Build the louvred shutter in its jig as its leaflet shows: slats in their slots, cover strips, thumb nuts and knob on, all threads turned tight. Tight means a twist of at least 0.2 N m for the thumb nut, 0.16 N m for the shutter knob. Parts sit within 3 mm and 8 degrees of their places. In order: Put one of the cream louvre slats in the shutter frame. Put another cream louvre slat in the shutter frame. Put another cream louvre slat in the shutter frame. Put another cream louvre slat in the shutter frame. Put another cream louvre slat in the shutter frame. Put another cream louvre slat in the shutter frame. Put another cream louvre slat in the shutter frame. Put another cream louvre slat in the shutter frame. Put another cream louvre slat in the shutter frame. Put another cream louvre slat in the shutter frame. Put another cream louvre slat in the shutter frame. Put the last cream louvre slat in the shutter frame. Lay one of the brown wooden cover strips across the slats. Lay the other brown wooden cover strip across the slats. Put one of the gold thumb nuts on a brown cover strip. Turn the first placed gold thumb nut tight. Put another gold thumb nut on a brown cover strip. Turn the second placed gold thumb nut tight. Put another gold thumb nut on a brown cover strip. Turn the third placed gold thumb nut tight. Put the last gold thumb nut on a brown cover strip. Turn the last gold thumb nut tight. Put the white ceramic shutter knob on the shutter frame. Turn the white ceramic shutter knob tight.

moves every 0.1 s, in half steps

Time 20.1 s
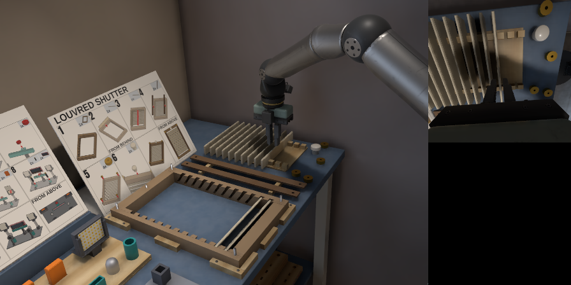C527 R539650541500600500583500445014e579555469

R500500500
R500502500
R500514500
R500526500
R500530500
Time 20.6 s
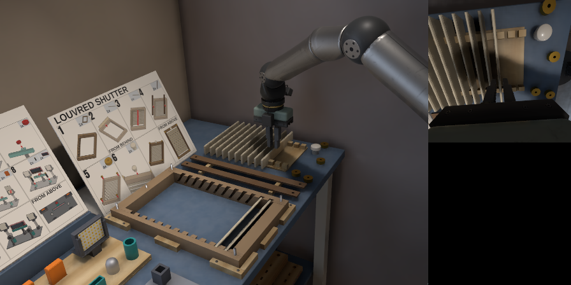C527 R539653541500600500583500444014e579556470

R500526500
R500514500
hold
hold
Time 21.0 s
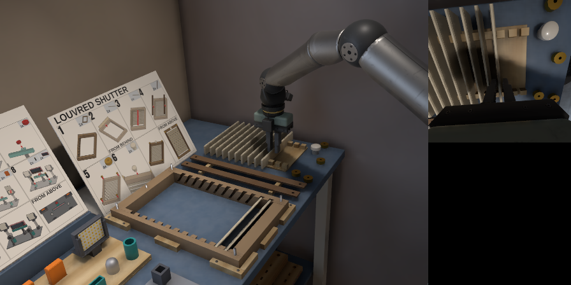C527 R539657541500600500583500444014e578558471

R500500500500500500486
hold
hold
hold
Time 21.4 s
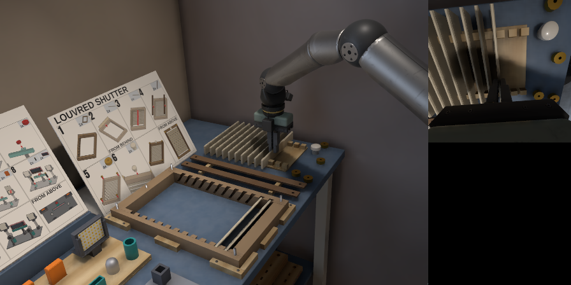C527 R539657541500600500583500444005e578558471

hold
hold
R499478502
R498452499502500501500
R495428489511500505500
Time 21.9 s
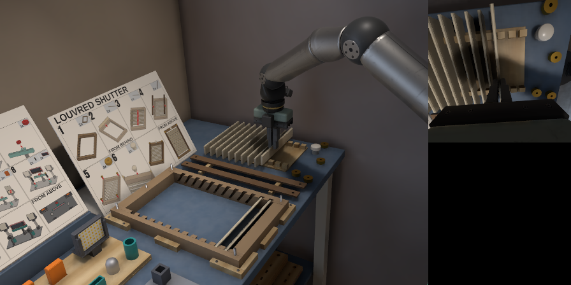C527 R538652541500600501583501444005e579555469

R490422476518498505500
R479442445523498506500
R470476419522500507500
R468494405520500506500
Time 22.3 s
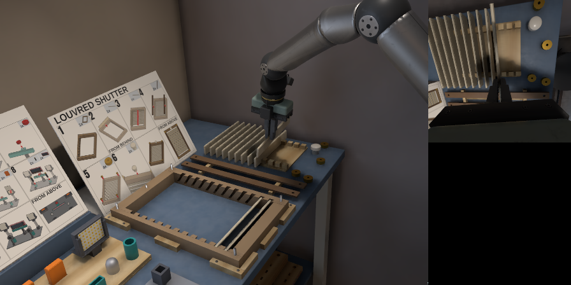C527 R534640530494598516583514446005e581540453

R467502403518498505500
R464504403518498505500
R466502404518500505500
R467502403516500508500
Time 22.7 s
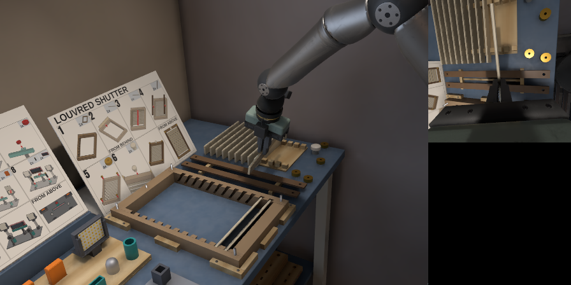C527 R526641509490595530583525450005e580532435

R464504400514498512500
R464504400508498517500
R462504399503500521500
R462504399501500523500
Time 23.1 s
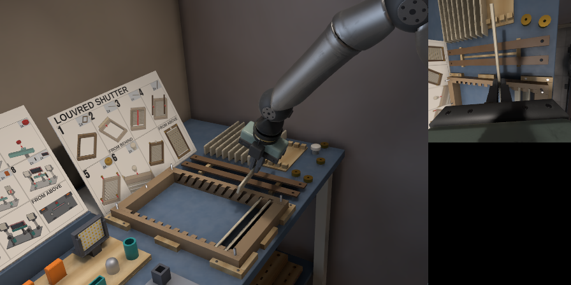C527 R518641486478590536579539452005e581528419

R462504399501498523500
R462504399501498523500
R463506402501498523500
R466512412502498518500
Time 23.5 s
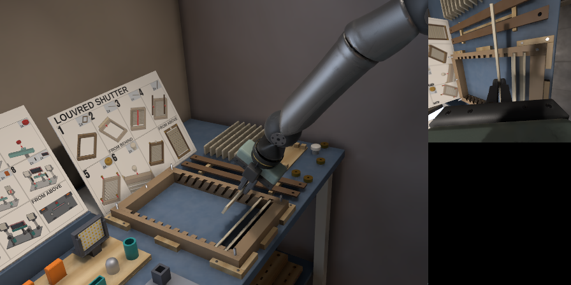C527 R510642464462585537571553454005e583527405

R470518427501500513500
R476522443500500507500
R484522460
R491514477
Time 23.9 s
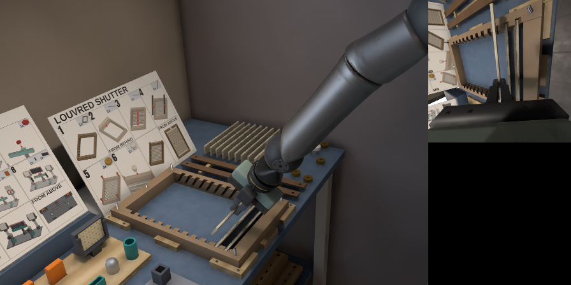C527 R504647451456582538568557454005e579531395

R495506489
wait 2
R500500500
hold
R497502501
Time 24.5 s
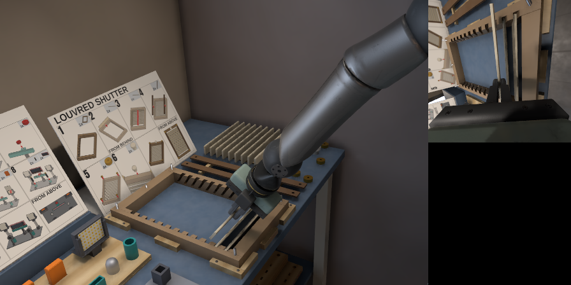C527 R504647450456582538568557454005e579532394

R488514499
R480528501
R479528505498498503500
R484524509495496504500
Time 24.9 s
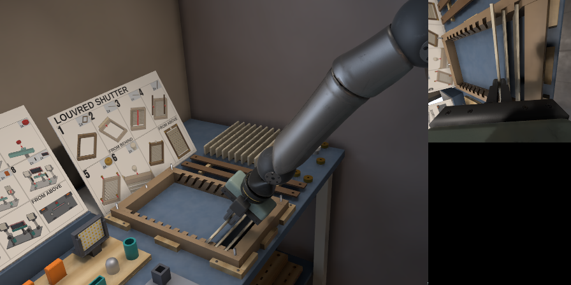C527 R500652450456582537568557454005e574535395

R486524510493494503500
R486526510493494503500
R487522508
R490518508499500502500
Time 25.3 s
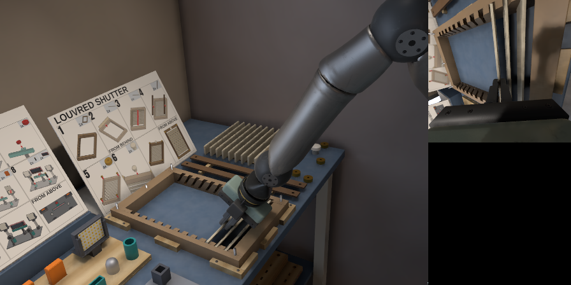C527 R497657453453582532568557454005e571536405

R495510504
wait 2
R497500501500500500510
R500496500500500500509
R509482494
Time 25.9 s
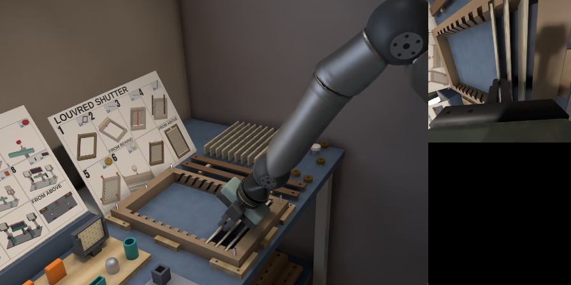C527 R497658453453582532568557454005e570537406

R521464490499500497500
R537450503497500491500
R544448528496502485500
R542468562495502482500
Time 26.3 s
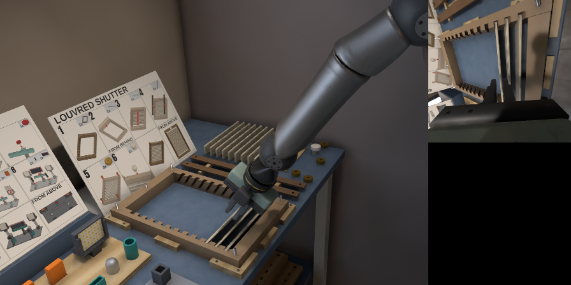C527 R504648455458585531571552453014e579529407

R534490588495500482500e515492581
R529498604495500482500e506500587
R530498602495502482500e503506577
R529500600495502482500
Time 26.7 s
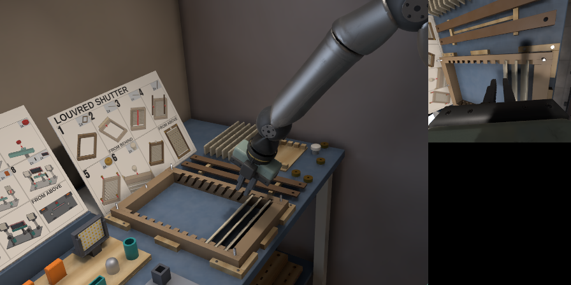C527 R511647475470591528577540451014e581529424

R530500602495500482500
R528498601494500484500
R529498600490500486500
R527498598487502487500
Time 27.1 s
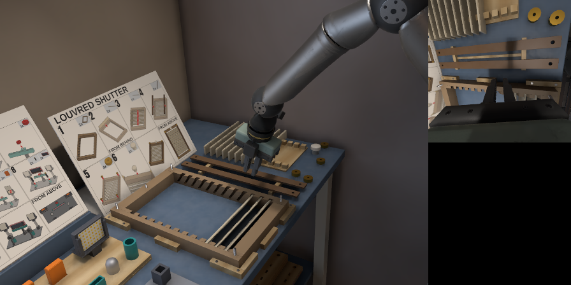C527 R518647498482596522581527449014e581533439

R529498600485502487500
R529500597485500487500
R529498600485500487500
R527498598483502489500
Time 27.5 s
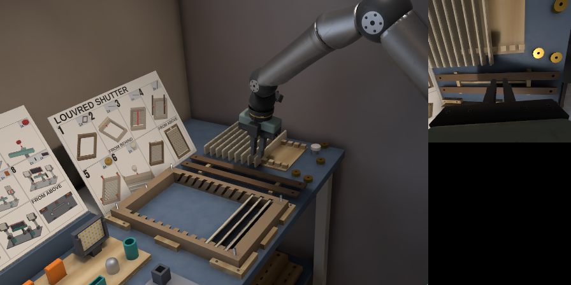C527 R524646520492599511583512446014e580542455

R527502596483502489500
R529508585488500489500
R528514572491500492500
R527520557
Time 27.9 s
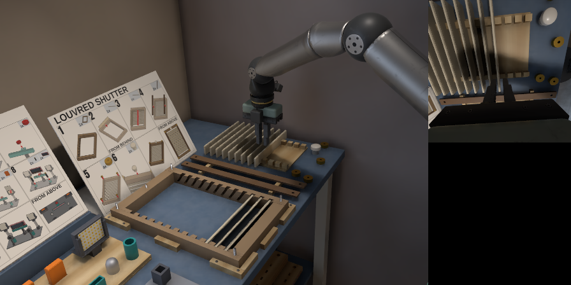C527 R531647539500600500583500445014e579556470

R521522543
R513514523
hold
hold
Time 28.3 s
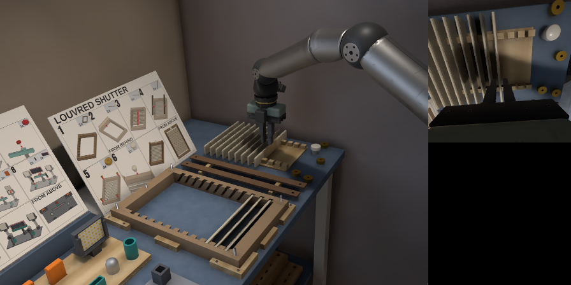C527 R534651544500600500583500445014e580560474

hold
R498512499
R498526499
R498530499
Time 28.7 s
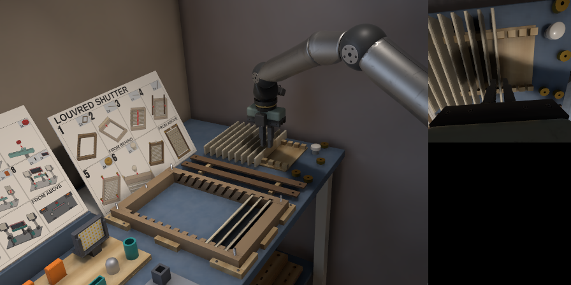C527 R534654544500600500583500444014e580561474

R500524500499500502500
R500514500
R502506501
hold
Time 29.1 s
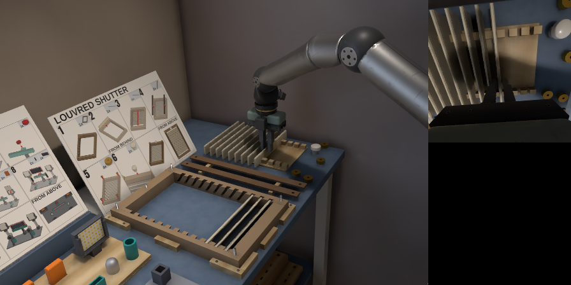C527 R534657544500600500583500444014e579562475

R500500500500500500486
hold
hold
hold
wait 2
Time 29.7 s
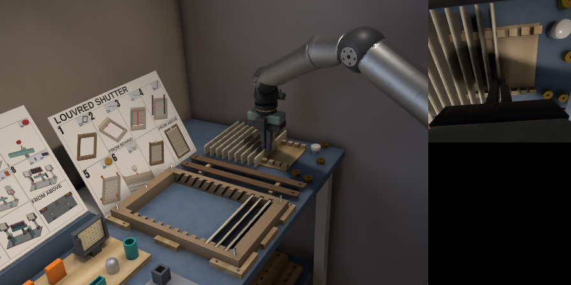C527 R534657544500600500583500444005e579562475

R500476500
R498450499503500499500
R495428489511500502500
R488424475518498505500
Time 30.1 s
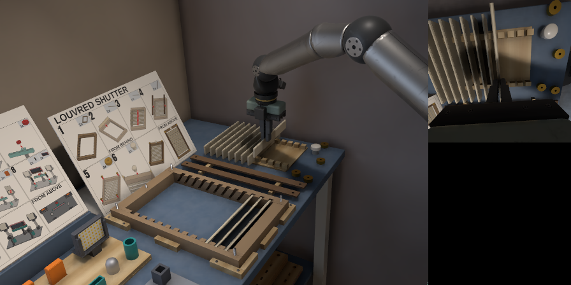C527 R533645543498600505583504445005e581556471

R479444445522498507500
R470476419522500507500
R465494406521500505500e500440418
R466502404520498506500e498452421
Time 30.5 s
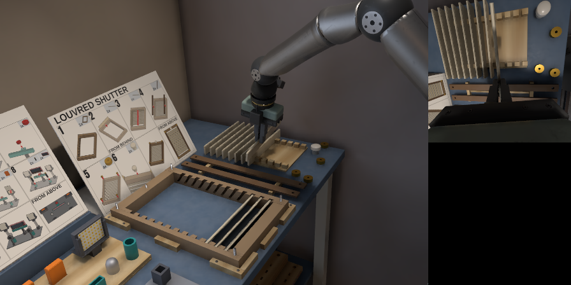C527 R526640525493597522583518447005e581540454

R466504404520498506500e493462418
R466502404518500505500
R464502403516500508500
R465504402513500513500
